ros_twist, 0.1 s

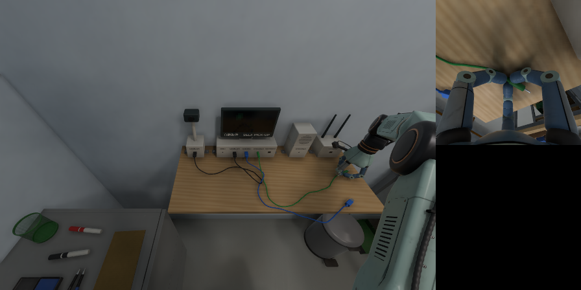R 477 -337 4, -5 12 -99, 33 -94 -13, 9, tips 0 -12 132, 11 5 133, -11 6 133. Base. Head 0 44. Camera 55 210 591, 72 0 -70, 0 -100 0

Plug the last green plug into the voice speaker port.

twist: {linear: {x: 0.000, y: 0.000, z: 0.015}, angular: {x: 0.00, y: 0.00, z: 0.00}}
gripper: {position: 0.000}
thumb: {thumb_x: 0.000, thumb_y: 0.000, thumb_z: 0.000}
index: {index_x: 0.000, index_y: 0.000, index_z: 0.000}
middle: {middle_x: 0.000, middle_y: 0.000, middle_z: 0.000}
cmd_vel: {linear: {x: 0.000, y: 0.000}, angular: {z: 0.00}}
head: {pan: 0.00, tilt: 0.00}
